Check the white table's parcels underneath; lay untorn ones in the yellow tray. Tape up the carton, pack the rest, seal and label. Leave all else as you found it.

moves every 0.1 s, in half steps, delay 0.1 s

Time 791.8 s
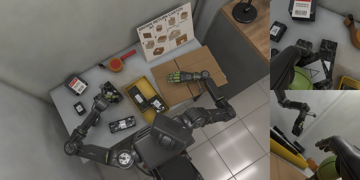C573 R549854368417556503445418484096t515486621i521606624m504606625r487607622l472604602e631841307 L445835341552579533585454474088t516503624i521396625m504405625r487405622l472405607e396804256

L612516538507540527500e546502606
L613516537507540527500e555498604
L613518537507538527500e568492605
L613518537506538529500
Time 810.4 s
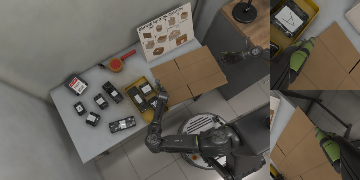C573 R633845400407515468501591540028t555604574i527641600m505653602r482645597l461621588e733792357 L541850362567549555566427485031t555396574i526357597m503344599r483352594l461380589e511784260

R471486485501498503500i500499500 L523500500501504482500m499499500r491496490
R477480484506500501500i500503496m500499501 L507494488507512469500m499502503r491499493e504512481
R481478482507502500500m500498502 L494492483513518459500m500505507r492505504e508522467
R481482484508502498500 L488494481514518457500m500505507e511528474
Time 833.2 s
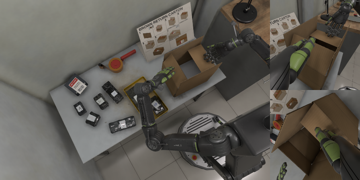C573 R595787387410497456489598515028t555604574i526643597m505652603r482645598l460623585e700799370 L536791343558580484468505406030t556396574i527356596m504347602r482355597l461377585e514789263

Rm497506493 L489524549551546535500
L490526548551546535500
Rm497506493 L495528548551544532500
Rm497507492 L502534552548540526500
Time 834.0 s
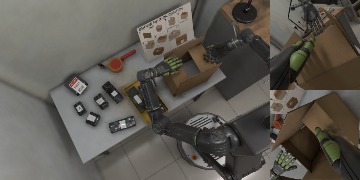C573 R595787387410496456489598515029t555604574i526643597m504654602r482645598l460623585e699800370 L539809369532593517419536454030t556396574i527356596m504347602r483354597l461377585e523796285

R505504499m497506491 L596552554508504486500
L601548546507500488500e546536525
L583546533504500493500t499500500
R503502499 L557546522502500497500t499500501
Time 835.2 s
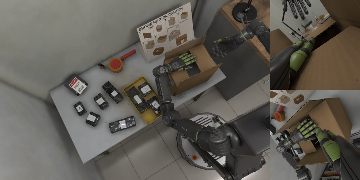C573 R603770382422507438485594530030t555604574i526643597m503656599r482645598l460623585e699790376 L564829384541589522421546459030t555396574i527356596m504346601r482355597l461377585e538808295

R520462435549440496500m501498502 Li499501502m500502502
R519464439546444497500e481442524 Lm500503503
R512478460529466498500e495454516
R505490487510488499500 Lm500502501r500501501
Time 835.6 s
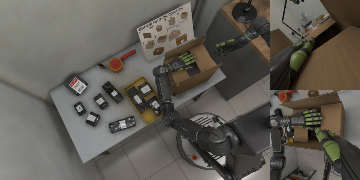C573 R608764369453534419470580551029t555604574i526643597m505654601r482645598l460623585e695779381 L564829384541589522421546459030t555396574i526356597m504346602r483355597l461377585e538808295

Li500501501r500500501
Lm500501501
Li500501500m500502503
Li500500499
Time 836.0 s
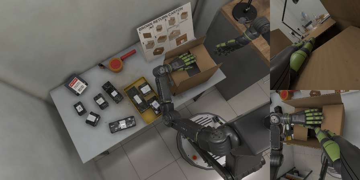C573 R609763368455535418469580552029t555604574i526643597m505654601r482645598l460623585e695777382 L564829384541589522421546459029t555396574i526357598m504347602r482355598l461377585e538808295

R498500499 Lm500501502
Lm500500501r500500499
Li500499497m499500500
Li501499497m500500499r500500499
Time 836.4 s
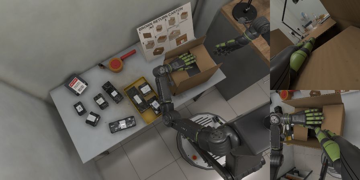C573 R609764368455535418469580552029t555604574i526643597m505654601r482645598l460623585e695777382 L564829384541589522421546459029t555396574i526358599m504347603r483356599l461377585e538808295

Li501498496
Li501497494
R502492485512486500500e495484504 Li501496493r499497496
R510482459532462498500e493452512 Lt500500499i500497496m500498497
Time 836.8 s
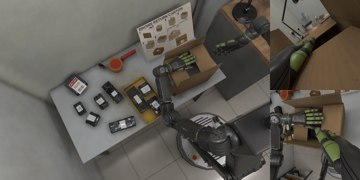C573 R609764368456536418468579552029t555604574i526643597m505654601r482645598l460623585e695777382 L564829384541589522421546459028t555396574i527358599m504348604r483357601l461377585e538808295

R512486444546446497500e494430515 Li500499498r499497495
R506504446550442497500e493430512 Lt499500500i500499498m500498496r500497495
R503518451550442497500e486448508 Lt502501500i500499498m500498496r500497494
R503524451550442497500e476450505 Lm500498496r500499498
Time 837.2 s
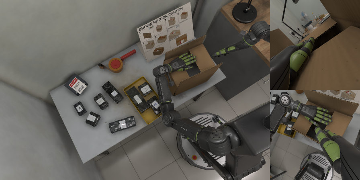C573 R612764358489564424447561559029t555604574i526643597m505654601r482645598l460623585e693764384 L564829384541589522421546459028t554396574i527358599m504348604r483357600l461377585e538808295

R503524451550442497500e470454503 Lm500498495
R505526447550440497500e471454502 Li500498497m500497494r500500499
R505526447549442496500e469454501 Li500498496m500497494r500498497
R505526447549442496500 Lt500499500i500498496m500500501
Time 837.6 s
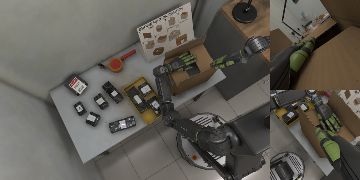C573 R614771348519588456422541548029t555604574i526643597m505654601r482645598l460623585e688754385 L564829384541589522421546459030t556397574i527358599m504346600r483357601l461377585e538808295

R506536455543450498500 Li500498495m500501503
R506556466529466498500 Lt497499500m500502504r499497496
R505566480514482499500 Lt495499500i500499497r499497496
R504564489 Li500500501r499497496
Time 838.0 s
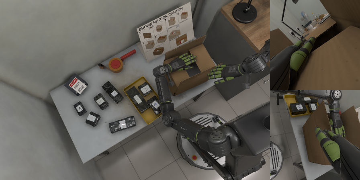C573 R616782341530595489410532530029t555604574i526643597m505654602r482645598l460623585e680750385 L564829384541589521421546459029t554395574i527357595m504346601r482356599l461377585e538808295

R505546496 Lt496499500i500502503r500498495
R504520498 Li500501502
R501502498 Lr500498495
Lt499500501r500500501
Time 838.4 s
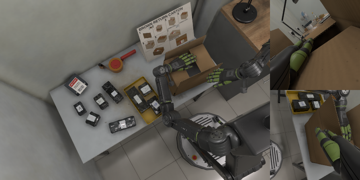C573 R616790340530595490410531530029t555604574i526643597m505654602r482645598l460623585e680756385 L564829384540589522421546459028t549394574i527356596m504346601r482355595l461377585e538808295

Lm500501501r500500502
R496498507 L500510496r500502503
R488500523 L500512496r500502502
R482504543 Lm500501500r500501501
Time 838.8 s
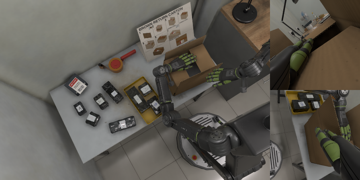C573 R615790341530595490410531530029t555604574i526643597m505654602r482645598l460623585e681756385 L564829384540589522421546459029t549394575i527356596m504345601r482355596l461377585e538808295

R476506556 L499514497i500501502m500501501r500501502
R472510563 Lm500502501
R470516563 Lt500500499m500502502
R473528558r496502497 Li500503503r501501501
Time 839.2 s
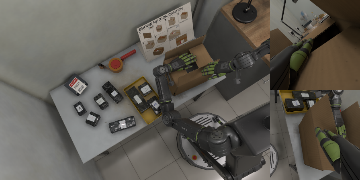C573 R610791353529595490410531529029t555604574i526643597m505654602r486642600l460623585e683759385 L564829385540589521421545459029t549394575i526356596m504346600r482355597l461377585e538807295

R476540549 Li501504504m501501501r501500500
R483546536r495504495 L499508495i501503503
R491544520r494505495 L493500496t500499500i501501500m501501501r501501501
R496532507r494505495 L469488489i501501501m501500501r500501501
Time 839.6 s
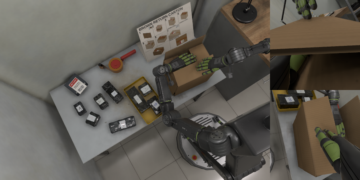C573 R605800362529595490409531529029t555604574i526643597m505654601r485643599l460623585e683764385 L564829385541589521421546459028t549394574i526357597m504346601r482354597l461377585e538807296

R498518499 L434478475
Rm499497503r499501498 L403476459t502501500m500501501
Rm500496504r500500499 L384482448i500499499m499502502
Rm500496505r501500500 L381482446500498500500t504502500m499500501
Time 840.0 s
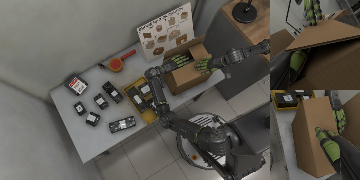C573 R605803363528596491409529530030t555604574i526643597m504656599r480646596l460623585e684766385 L549826379542588521422547459027t550394574i527357598m505347602r482355598l461377585e534805293

R503506495m501497504 L387474447t505502500
R505512496r501500500 L419446457497490505500
R504522498m502496505r501501498 L463408469495478509500e461476452
R506530497r501499500 L504382481492464509500t503500498
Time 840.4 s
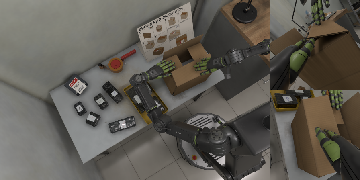C573 R604803363527596491409528530031t555604574i526643597m505657597r482646596l460623585e684766385 L528818368538590523423544454031t554397576i527356597m504346602r482355598l461377585e525798287

R508526495m500493508r501500498 L536382494490450508500t501499499
R508520495m500493509r501500499 L555396509486446504500
R506514497m500492509r500501497 L555416533470448496500
Rm500492510r500502496 L548440556452452490500
